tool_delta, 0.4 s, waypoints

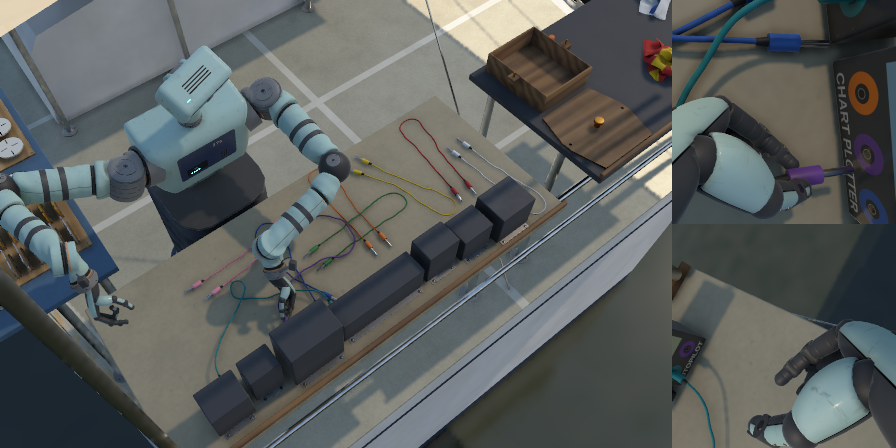R -559 1408 651, 86 50 -5, -44 71 -55, 18, tips 13 18 105, 13 61 105, 5 37 62. L -190 1587 722, -7 33 -94, -37 -88 -28, 3, tips 12 -28 104, 14 -49 105, 6 -38 53. Base. Camera 1628, -3 84 54, 100 3 0

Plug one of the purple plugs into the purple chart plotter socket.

R500500500500500500501t500500500i500500501m500500500 L512497498500500500497t502492497i502509497m500500501 B500500500
